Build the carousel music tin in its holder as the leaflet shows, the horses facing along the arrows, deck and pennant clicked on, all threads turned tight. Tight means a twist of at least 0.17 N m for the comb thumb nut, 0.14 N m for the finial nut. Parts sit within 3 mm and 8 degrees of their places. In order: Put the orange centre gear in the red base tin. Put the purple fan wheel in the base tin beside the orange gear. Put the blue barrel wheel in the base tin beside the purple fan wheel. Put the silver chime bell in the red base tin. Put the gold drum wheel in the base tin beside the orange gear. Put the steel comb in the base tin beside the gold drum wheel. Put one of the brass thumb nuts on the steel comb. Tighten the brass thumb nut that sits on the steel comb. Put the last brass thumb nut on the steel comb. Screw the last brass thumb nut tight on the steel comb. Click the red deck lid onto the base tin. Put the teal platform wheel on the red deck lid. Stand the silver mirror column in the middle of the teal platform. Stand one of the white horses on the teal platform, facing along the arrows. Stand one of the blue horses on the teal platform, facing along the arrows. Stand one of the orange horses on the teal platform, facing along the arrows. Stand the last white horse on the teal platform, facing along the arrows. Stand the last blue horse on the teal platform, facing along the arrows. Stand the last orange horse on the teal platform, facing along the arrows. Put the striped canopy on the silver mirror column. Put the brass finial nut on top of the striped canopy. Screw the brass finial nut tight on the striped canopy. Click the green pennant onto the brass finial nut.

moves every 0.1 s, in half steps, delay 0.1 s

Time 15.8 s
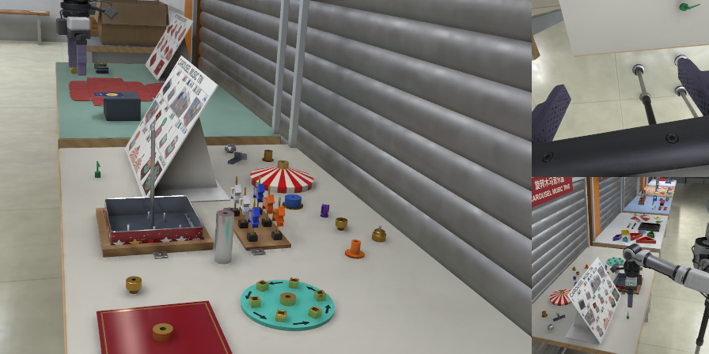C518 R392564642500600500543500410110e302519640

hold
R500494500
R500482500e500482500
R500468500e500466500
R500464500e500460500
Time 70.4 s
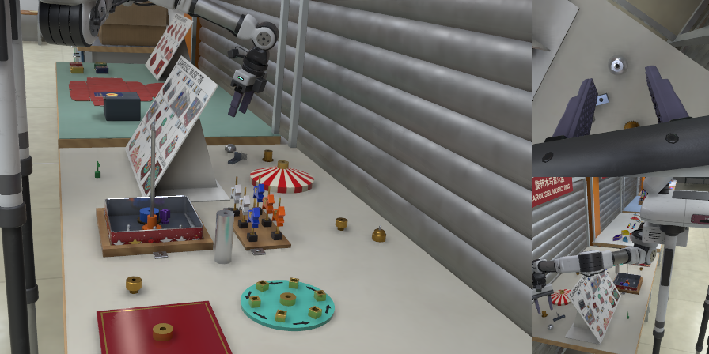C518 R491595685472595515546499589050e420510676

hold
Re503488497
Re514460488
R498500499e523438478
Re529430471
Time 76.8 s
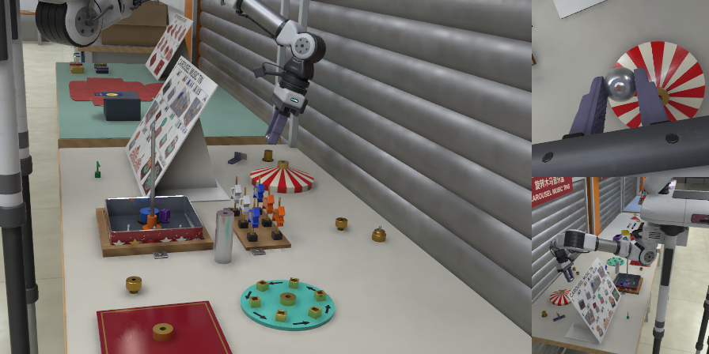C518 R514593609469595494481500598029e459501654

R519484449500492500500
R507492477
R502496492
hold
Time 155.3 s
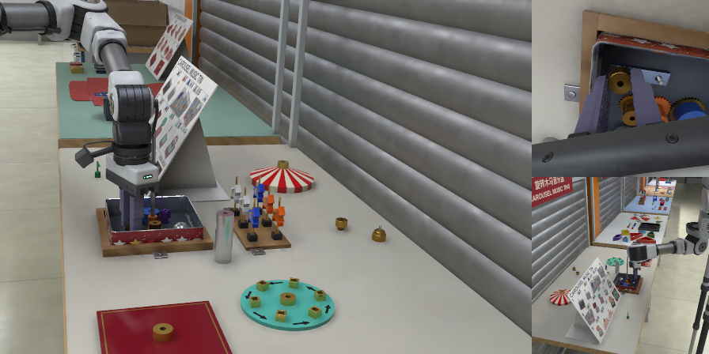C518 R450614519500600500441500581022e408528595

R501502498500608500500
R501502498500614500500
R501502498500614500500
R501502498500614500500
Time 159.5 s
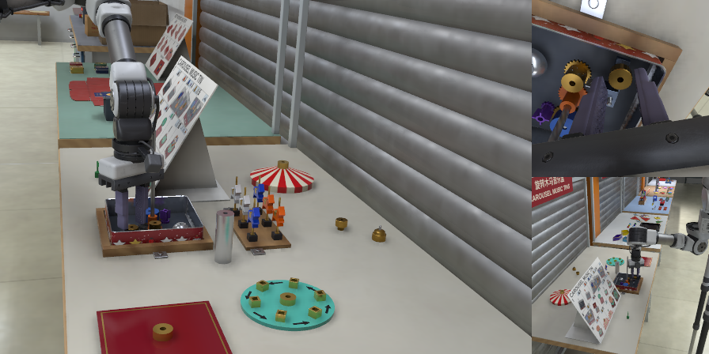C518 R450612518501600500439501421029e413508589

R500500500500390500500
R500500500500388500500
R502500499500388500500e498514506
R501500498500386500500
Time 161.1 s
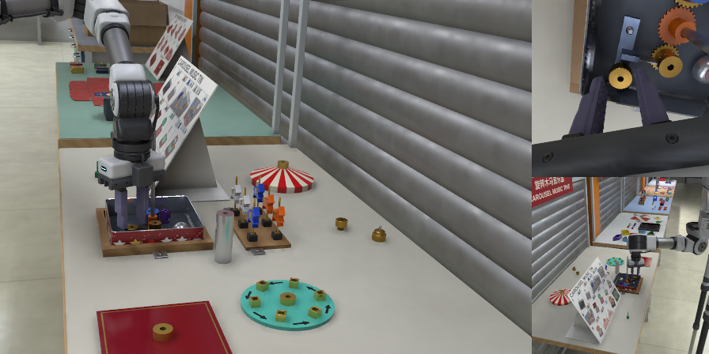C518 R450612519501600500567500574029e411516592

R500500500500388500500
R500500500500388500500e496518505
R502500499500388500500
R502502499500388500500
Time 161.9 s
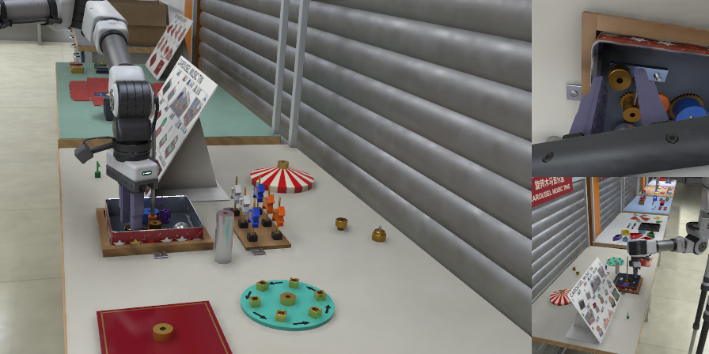C518 R450613519500600500434500575029e409521594

R502512499500496500500
R501506498
hold
R501502498500502500471
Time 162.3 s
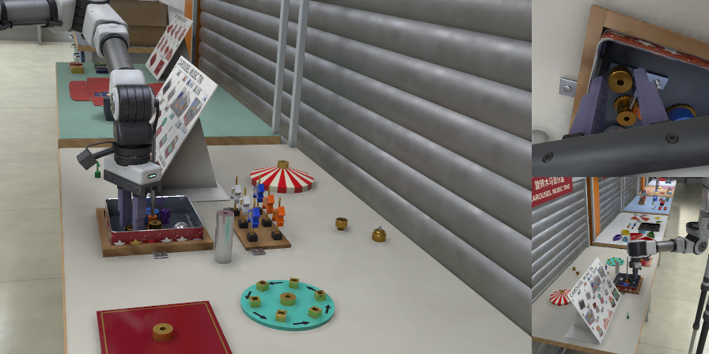C518 R450614519501600500427500568029e410523594

hold
hold
hold
R501502498498506499500
R501502498498530499500
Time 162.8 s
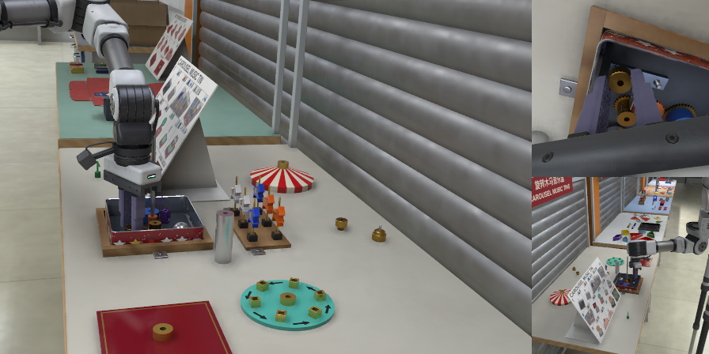C518 R450614519500600501427500568022e410523594

R501502498500560500500
R501502498500588500500
R501502498500604500500
R501502498500612500500
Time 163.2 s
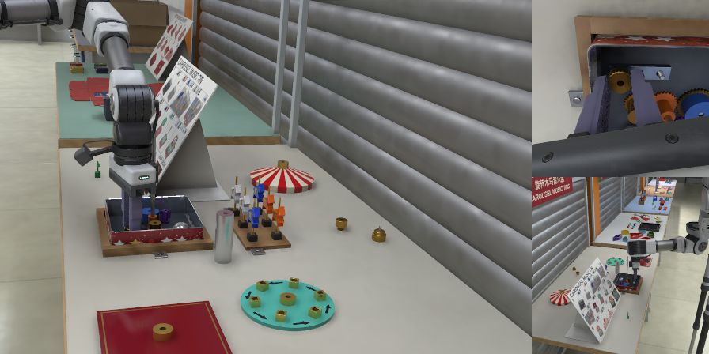C518 R450614519501600500455500589022e410521593

R501502498500614500500
R501502498500614500500
R501500498500616500500
R501500498500616500500
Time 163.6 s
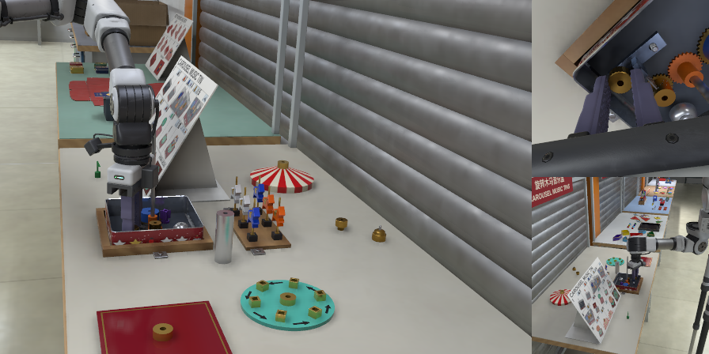C518 R450614519501600501529499596022e411518592

R501500498500614500500
R501500498500614500500
R501500498500614500500
R501500498500614500500
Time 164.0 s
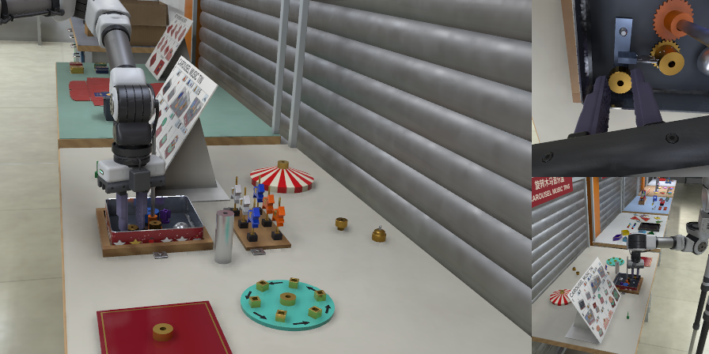C518 R450614519501600501588499547022e412515591

R501500498500614500500
R501500498500616500500
R501500498500616500500
R501500498500614500500
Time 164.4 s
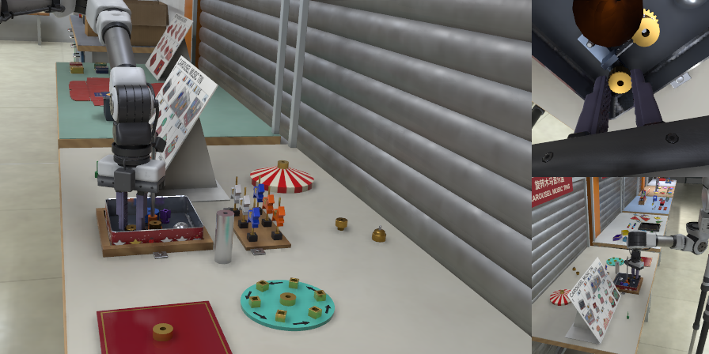C518 R450614519501600500596499472022e413512590

R501500498500614500500
R501500498500614500500
R500500500500614500500
R500500500500614500500
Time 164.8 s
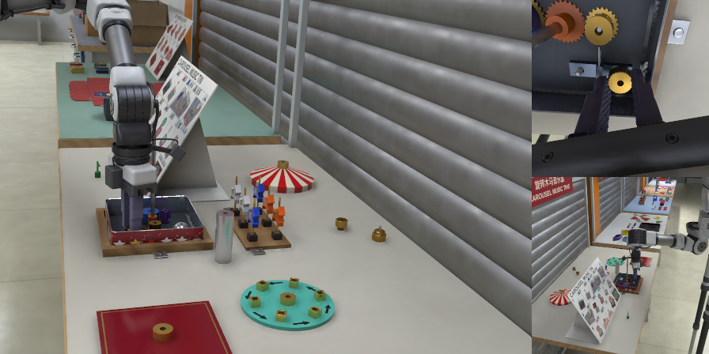C518 R450614519501600500549500413022e413510589

R500500500500614500500
R500500500500614500500
R500500500500610500500
R500500500500600500500
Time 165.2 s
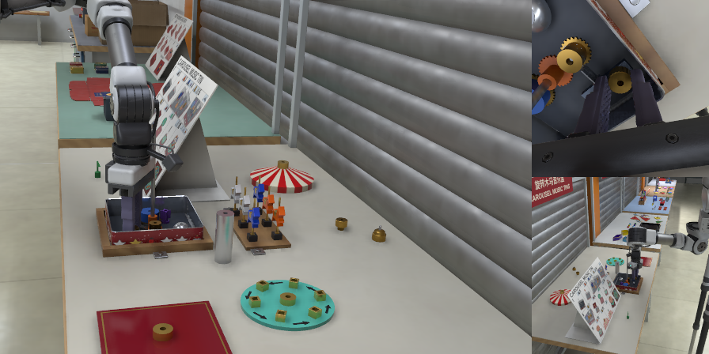C518 R450615519501600500473500404022e414508588

R500500500500582500500
R500500500500550500500
hold
R500500500500504500500
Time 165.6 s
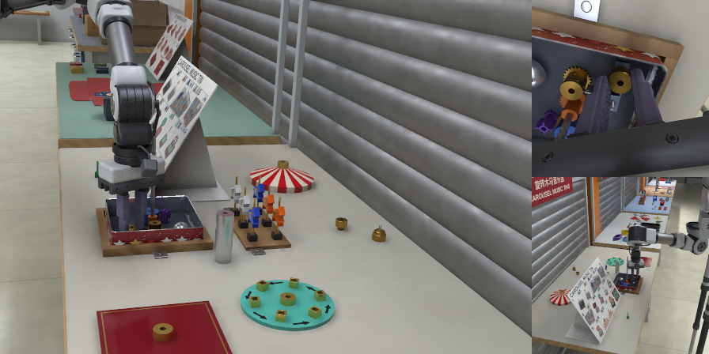C518 R450615519501600500426500433022e414507587

hold
hold
R500500500500500500510
R500500500500500500507
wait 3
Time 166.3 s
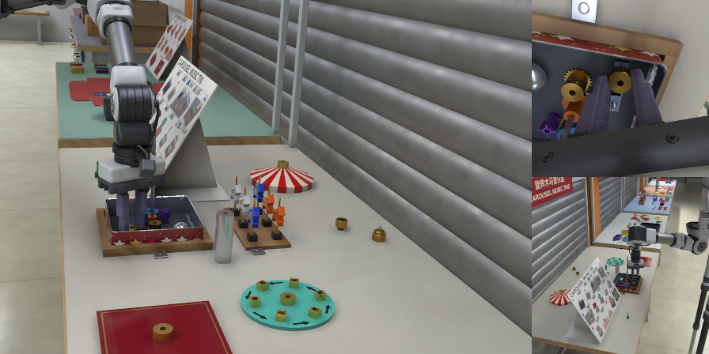C518 R450615519501600500424500435032e414507587

hold
R500496500
R500488500
R500486500500484500500
R500492500500454500500
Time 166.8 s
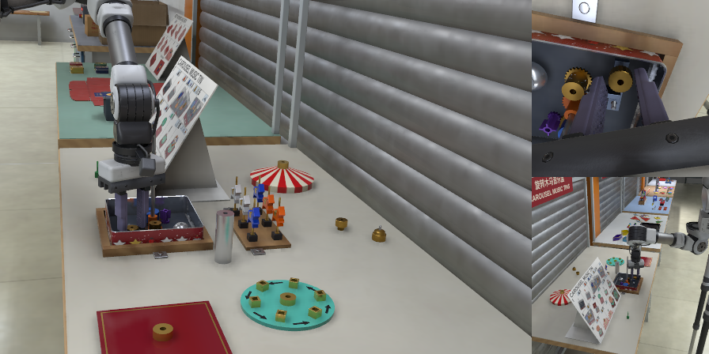C518 R450614519501600500424500435029e414507588

R500498500500424500500
R500500500500404500500
R500500500500392500500
R498500499500388500500
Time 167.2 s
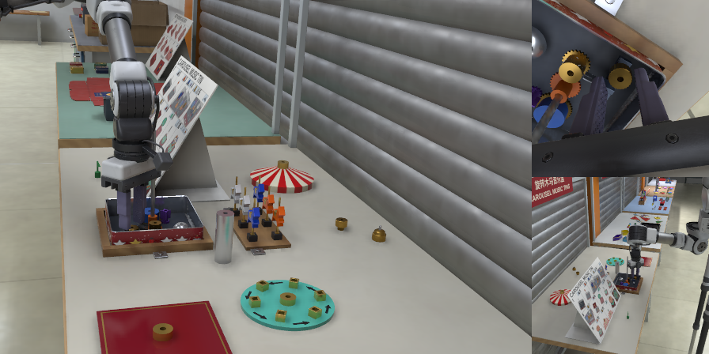C518 R450612519501600500461500408029e413506588

R501500498500388500500
R502500499500388500500
R502500501500388500500
R500500500500388500500
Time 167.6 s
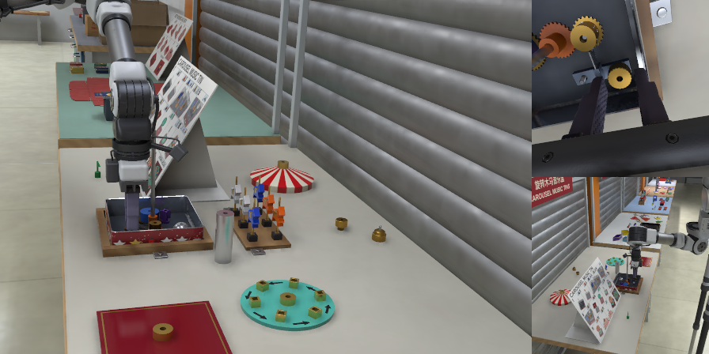C518 R450612518501600500536500407029e413507588

R502500499500386500500
R501500498500386500500
R500500500500388500500
R499500502500388500500
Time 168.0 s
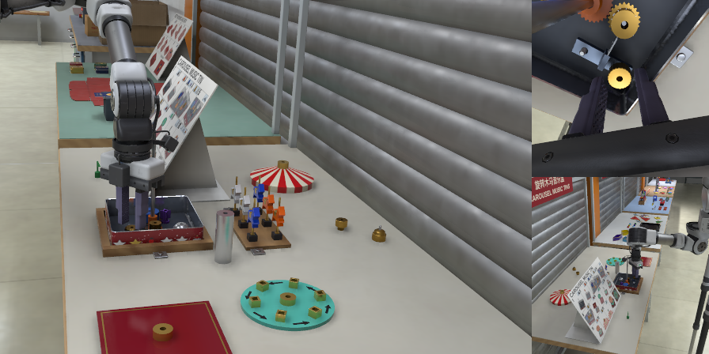C518 R450612518501600500591500459029e413508589

R500500500500388500500
R500500500500388500500e496514505
R500500500500388500500
R500500500500386500500
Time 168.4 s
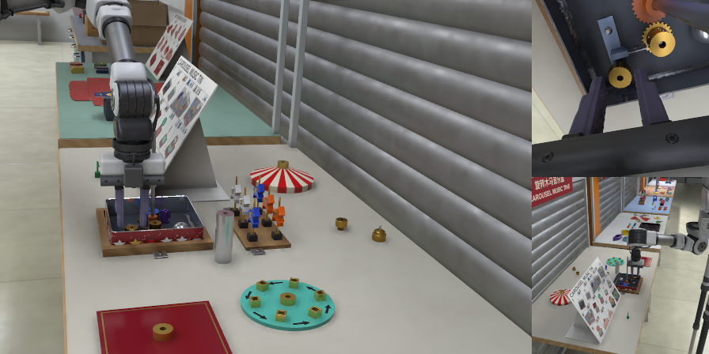C518 R450612518500600500594500534029e413510590

R500500500501388498500
R500500500501388498500
R500500500500388500500
R500500500500388500500
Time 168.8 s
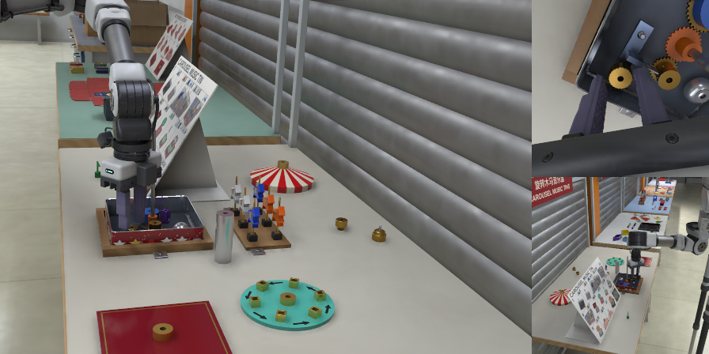C518 R450612519501600500543499590029e412512591

R501500498500388500500
R502500499500386500500
R502502499500394500500
R502504501500406500500e496518507
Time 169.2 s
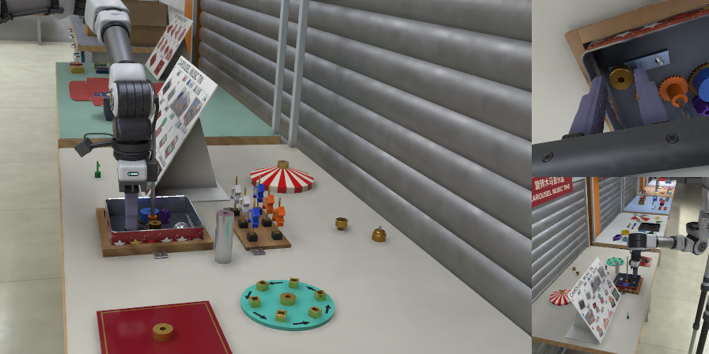C518 R450612518500600500467500594029e412514591

R502506499499432498500
R502512499499466498500
R501512498
R501508498500500500500
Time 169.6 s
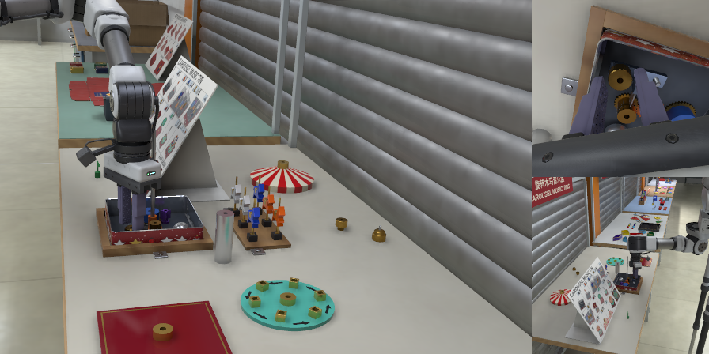C518 R450613519501600500427501568029e411517592

hold
R501502498500500500471
hold
hold
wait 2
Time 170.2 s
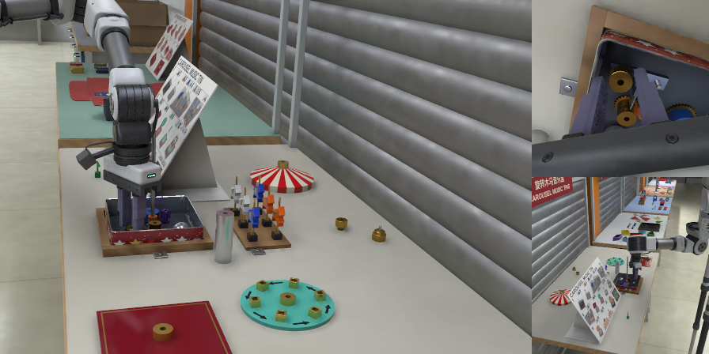C518 R450614519501600500427501568029e411517592

hold
R500502500500506500500
R500502500500532500500
R500502500500562500500
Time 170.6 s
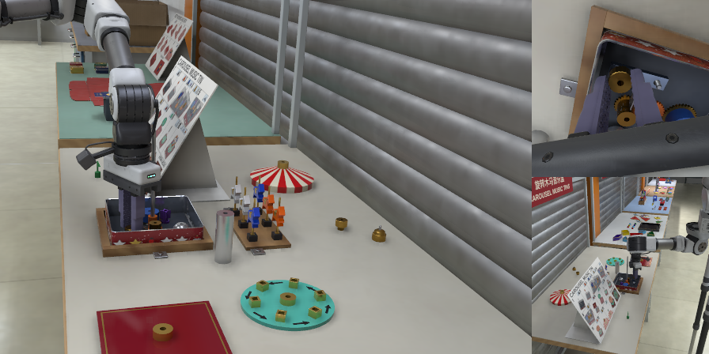C518 R450614519501600500429501570022e411517592

R500502500500592500500
R500502500500608500500
R500502500500616500500
R501502498500616500500
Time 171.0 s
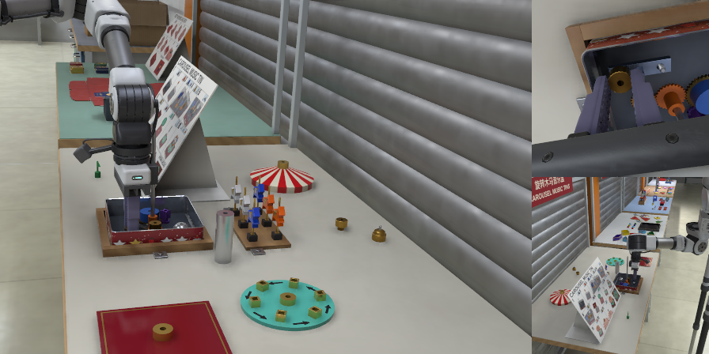C518 R450614519501600500475500597022e412515591

R501502498500616500500
R501502498500616500500
R501502498500618500500
R501502498500618500500
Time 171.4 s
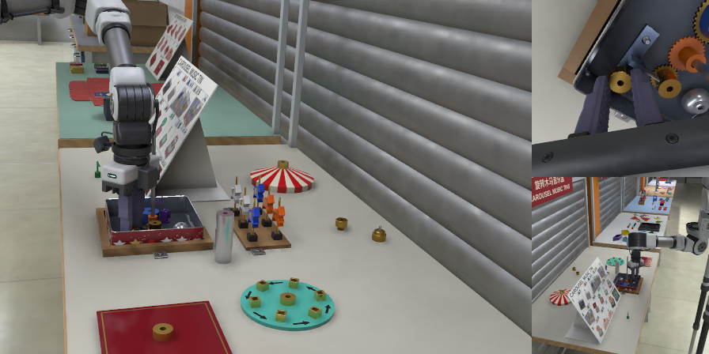C518 R450614519501600500551500586022e412513590

R501502498500616500500
R501502498500616500500
R501502498500618500500
R501502498500618500500
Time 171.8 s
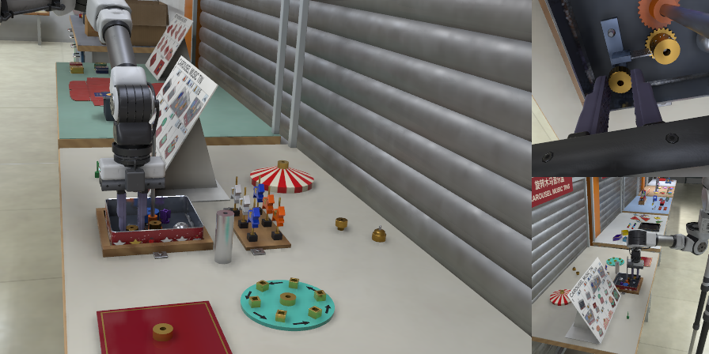C518 R450614519501600500597499523022e413511589

R501502498500616500500
R501502498500616500500
R501502498500616500500
R499502498500618500500
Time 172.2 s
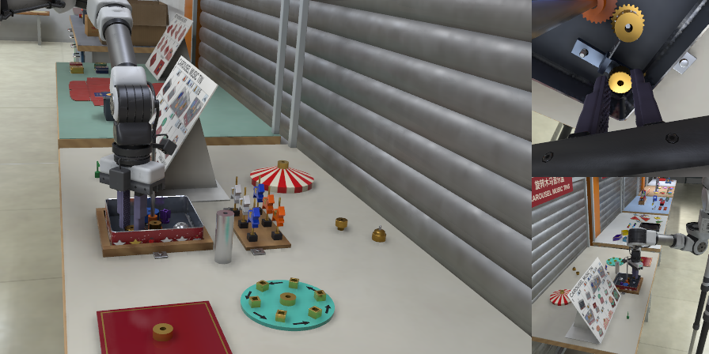C518 R450614519501600501584500446022e414509588

R499502498500618500500
R498502499500618500500
R498502499500616500500
R498500499500614500500
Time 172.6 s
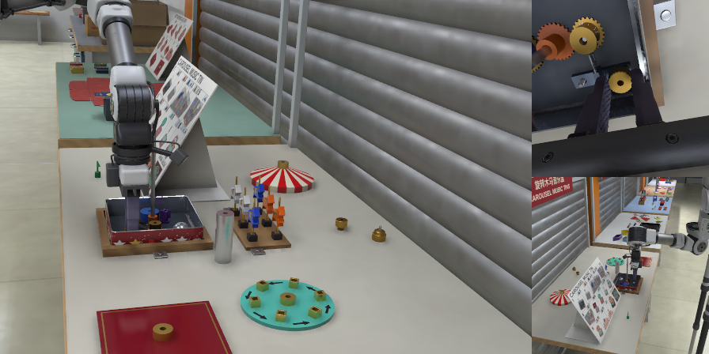C518 R450614519501600500519500402022e414508588

R498500499500602500500
R500500500500586500500
R500500500500554500500
hold
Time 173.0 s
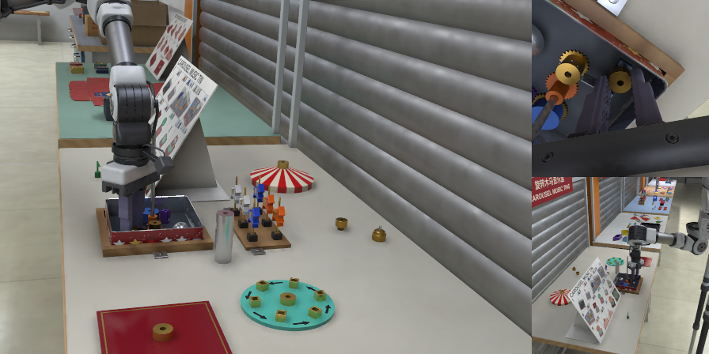C518 R450614519501600500447501415022e414506587

hold
hold
R500500500500504500510
R500500500500502500509
hold
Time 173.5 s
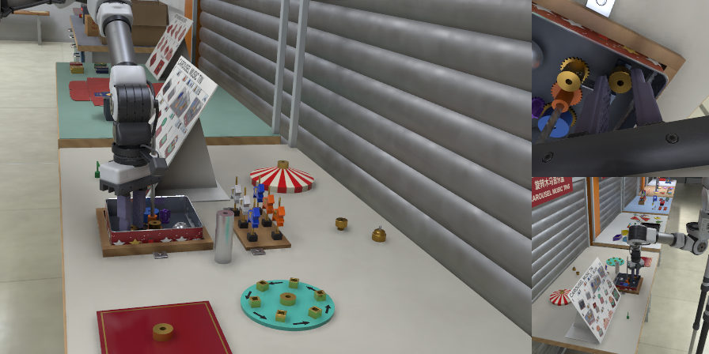C518 R450614519501600500443501418022e414506587

hold
hold
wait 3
R501492502
R505478504
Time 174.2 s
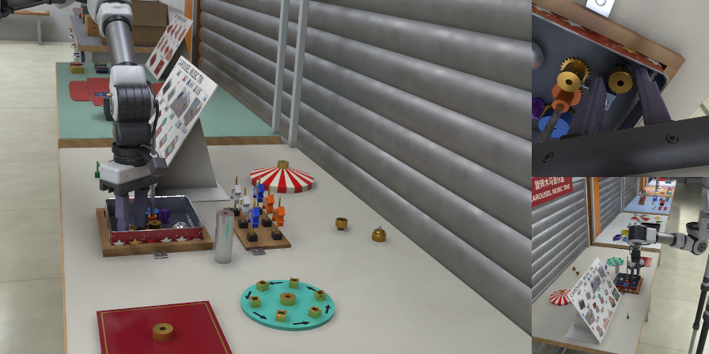C518 R450614519501600500443501418031e414506587

R516454496501500502500
R527434487503500505511e498490499
R548424478505498506500e512494489
R567426478503496505500
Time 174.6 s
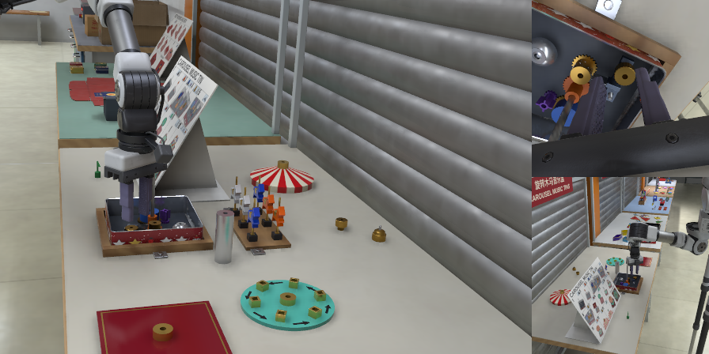C518 R453606518500600501443500418031e413503587

R587438486503492503500
R600454500501488502500
R607470520501480502500
R608480537500474500500
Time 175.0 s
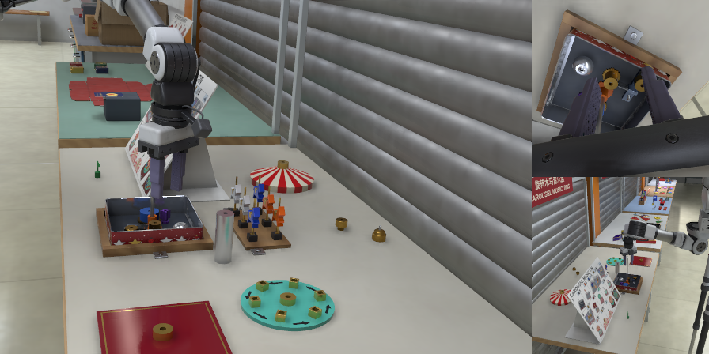C518 R469593515496600503447500415042e418502581

R606488551498470493500
R603492561495468488500
R601498567495468482500
R603504567494470477500
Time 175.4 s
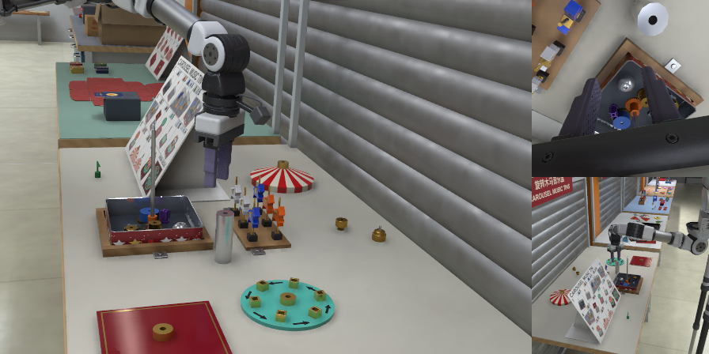C518 R490590524498600500465500406042e422506579

R604512565494474471500e503522505
R607518562494480469500e506528502
R608524560495484465500e508534500
R609530556495488465500
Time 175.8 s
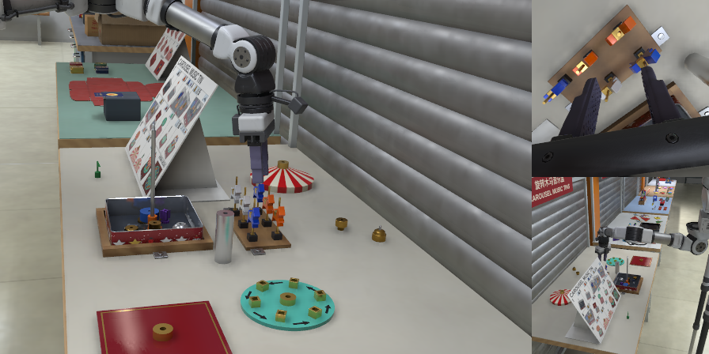C518 R510592537515599497483500401042e423511580

R605534553495490465500
R597534547497492466500
R573528536500494473500
R550518523499498481500
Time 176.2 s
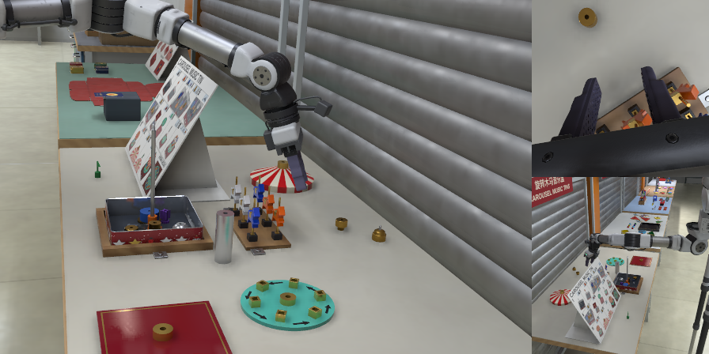C518 R531599548537593496491499400042e425521578

R526508512
hold
R502500501501500498500
hold
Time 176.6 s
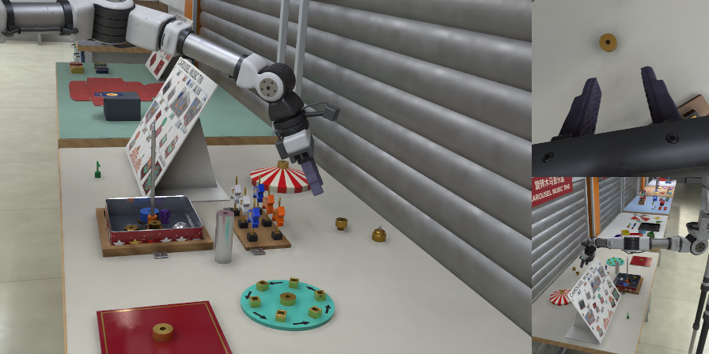C518 R537602552544590496492500400042e426525577

hold
B504500500
B515500500
B527500500
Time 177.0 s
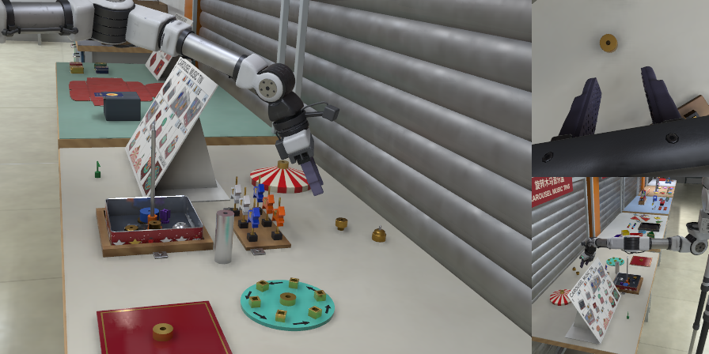C518 R538601552544589496492500400042e427525577

B530500500
R502506501 B520500500
hold
hold
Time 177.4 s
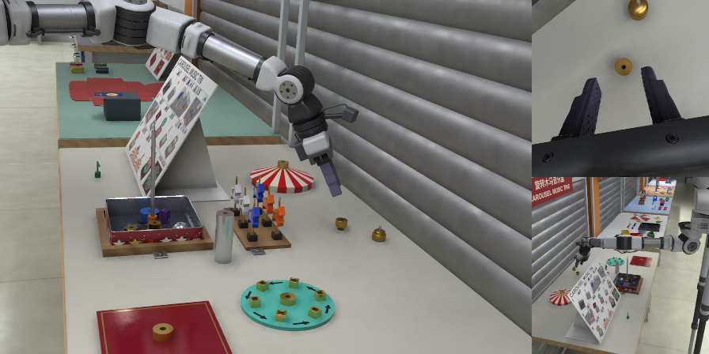C518 R548603555544590496492500400042e436525580

hold
hold
hold
hold
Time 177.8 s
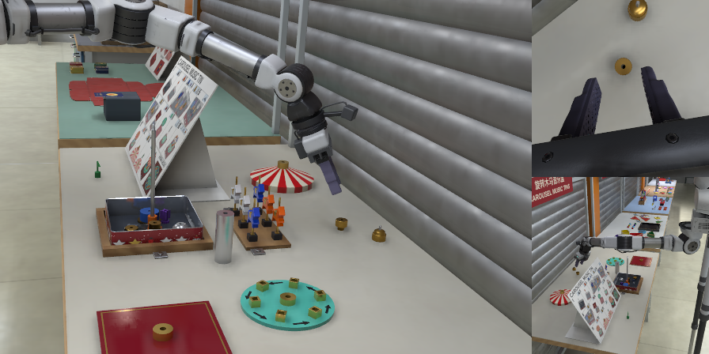C518 R547602554544590496492500400042e436525580

R498506499
R500518500
R498528499
R498530499
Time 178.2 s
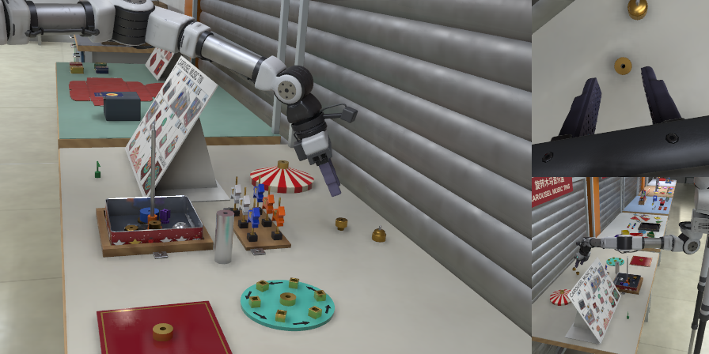C518 R547604554544590496492500400042e436526580

R498526499
R500522500
R500512500
hold
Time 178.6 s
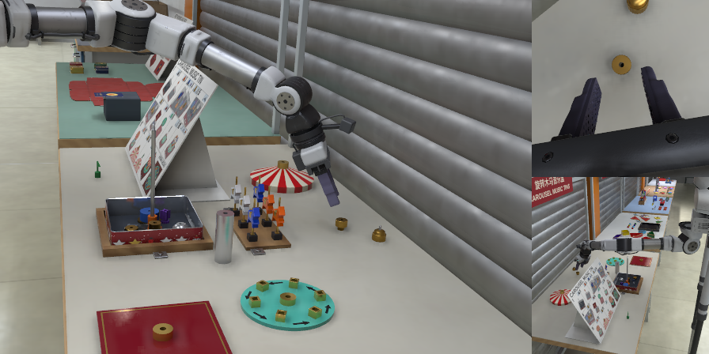C518 R546608554544590496492500400042e436528580

hold
R502508499
R507518498
R514532496
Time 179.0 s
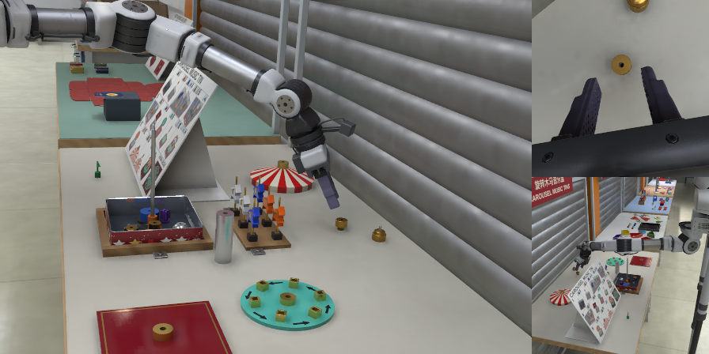C518 R547610554544590496492500400042e437529580

R520540497
R520542497
R517536499
R511524499
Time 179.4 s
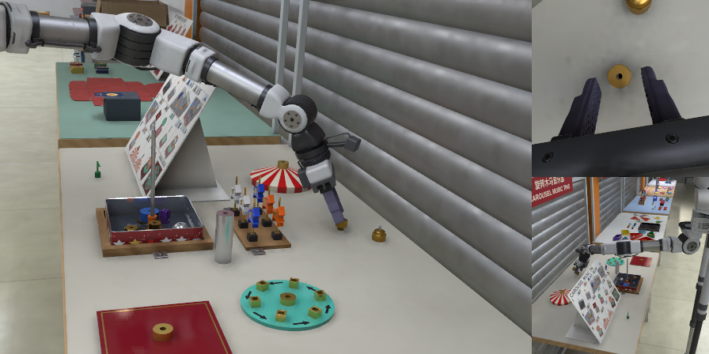C518 R550618554544590496492500400042e439535575

R506512500
R504504501
hold
hold
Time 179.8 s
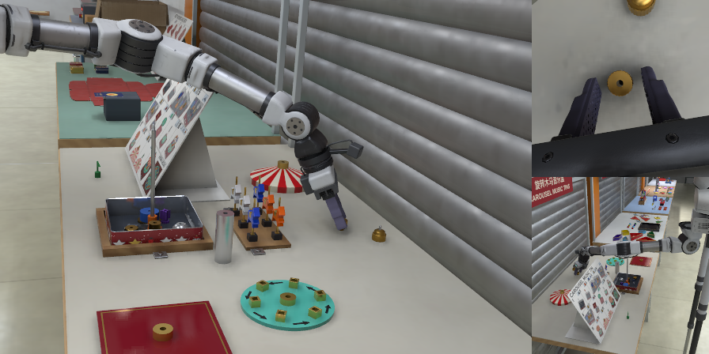C518 R551620554544590496492500400042e441538573

R500500500500500500460
R500500500500500500460
R500500500500500500460
hold
R500500500500500500462
hold
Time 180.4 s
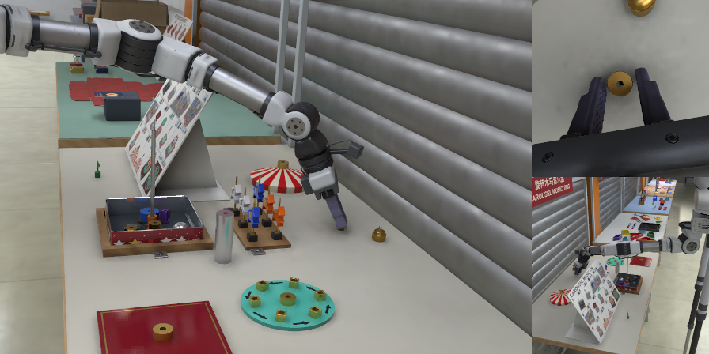C518 R551620554544590496492500400024e441538572

hold
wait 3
R498492499
R496480499500498500500
R488460497500490500500
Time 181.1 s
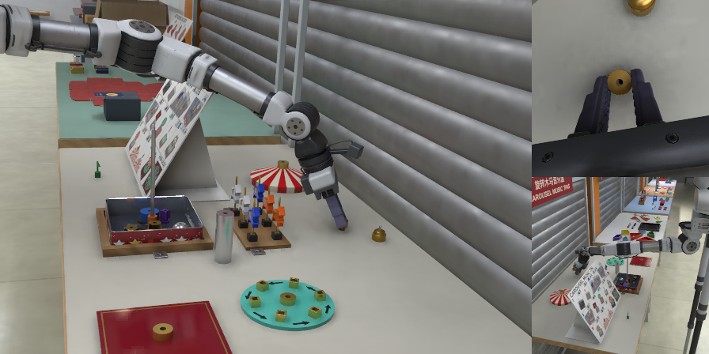C518 R551620553544590496492500400022e441538573

R476444495500482500500
R457430490500470500500
R439428489500462500500
R425432485500454500500
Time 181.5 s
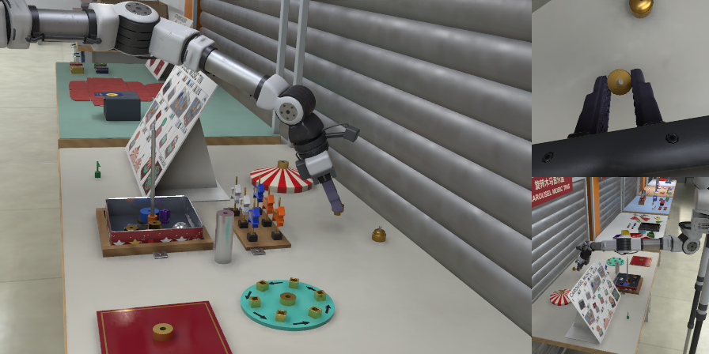C518 R547610552545589502504500400022e438527577

R417438484499450502500
R413442483499448502500
R411444485499446502500
R407446484499444502500e477448506
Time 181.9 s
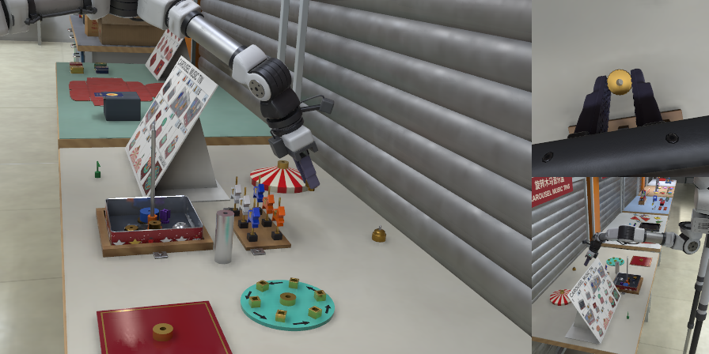C518 R532596549543589516536500407022e433509581

R409446482499442502500e479464508
R413450483500446500500e483480510
R423452484500452500500e487492511
R439464487499464502500e491498510
